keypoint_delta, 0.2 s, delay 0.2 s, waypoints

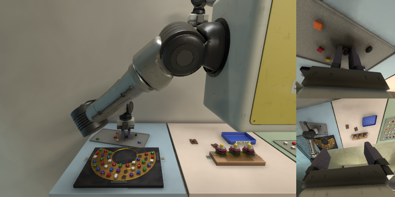R 254 -113 871, 0 100 0, 100 0 2, 94. L -125 435 814, 0 100 0, 100 0 5, 21. Camera 456, 0 25 97, 100 -1 0

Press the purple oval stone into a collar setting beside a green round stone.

R500500500 L498500500479500499521500501
